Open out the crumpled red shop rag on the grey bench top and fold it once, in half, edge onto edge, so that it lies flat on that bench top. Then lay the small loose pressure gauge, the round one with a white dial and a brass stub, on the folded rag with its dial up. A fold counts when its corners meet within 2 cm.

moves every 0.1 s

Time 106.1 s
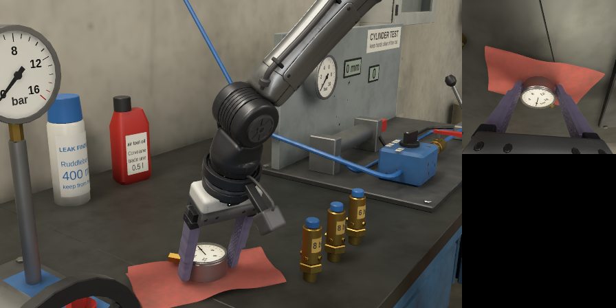C516 R488589406481593532414500449061e554482395

R500500501500500500510
R500500500500500500509
hold
R500500500
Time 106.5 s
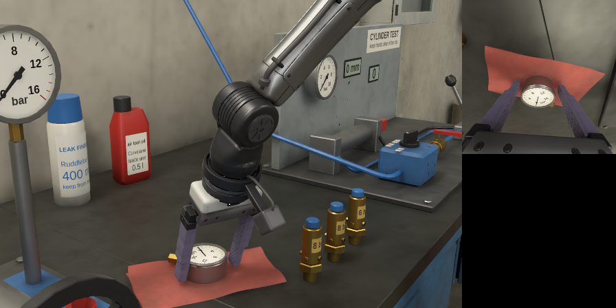C516 R488589406481593532414500449070e554482395

R500500500500500500510
hold
hold
hold
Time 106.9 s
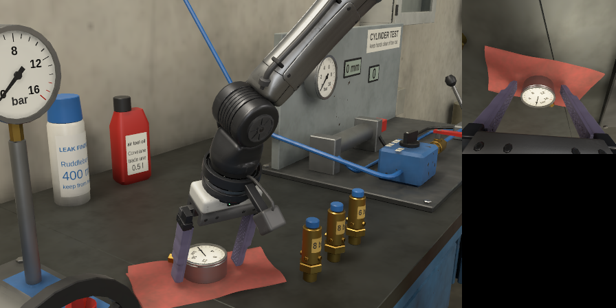C516 R488589406481593532414500449080e554482395

R501495499
R503487496
R505477492
R506469490
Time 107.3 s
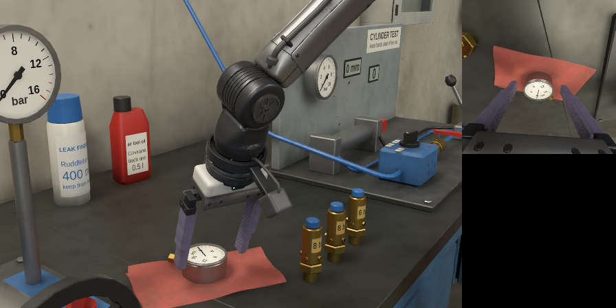C516 R490582403481593532414500449080e557480395

R506463491
R507459494
R507456498
R506455500
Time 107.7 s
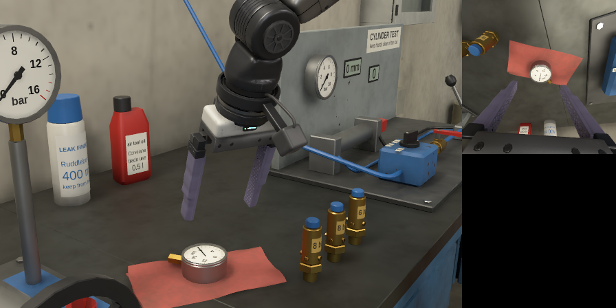C516 R493563401481593532414500449080e568473395

R505460500
R504471500
R502484500
R500493500
